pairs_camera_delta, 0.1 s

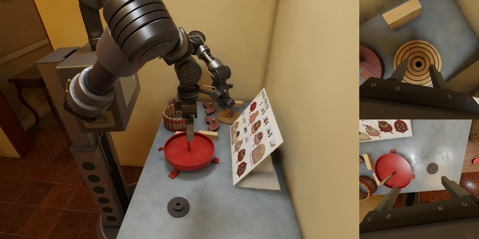R 37 25 749, 7 82 57, -2 57 -82, 110. L 301 -54 1324, 39 59 70, 58 44 -69, 56. Base. Camera 783, -7 -82 -57

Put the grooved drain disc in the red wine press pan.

R: position x=+0 y=+0 z=+0 | L: position x=+1 y=+16 z=+11 rotation rx=-0.3 ry=+0.3 rz=-0.3 | base forward=+0 left=+0 turn_left=+0.0
